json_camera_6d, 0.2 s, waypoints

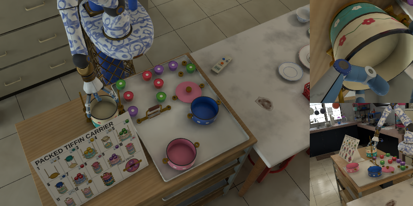R -259 4 1577, 23 76 60, 50 44 -75, 113, tips 0 27 98, 71 38 146, -76 40 143. Base. Camera 1419, -1 -55 -84
{"arm": {"position": [-0.259, 0.004, 1.577], "rotation": [0.837, -0.471, 0.277, 0.495, 0.441, -0.749], "gripper": 0.113, "thumb": [0.000, 0.027, 0.098], "index": [0.071, 0.038, 0.146], "middle": [-0.076, 0.040, 0.143]}, "base": [0.000, 0.000, 0.000]}

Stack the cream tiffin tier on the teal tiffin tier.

{"arm": {"position": [-0.258, 0.004, 1.577], "rotation": [0.837, -0.471, 0.277, 0.495, 0.441, -0.749], "gripper": 0.138, "thumb": [0.000, 0.027, 0.098], "index": [0.088, 0.049, 0.135], "middle": [-0.089, 0.049, 0.134]}, "base": [0.000, 0.000, 0.000]}
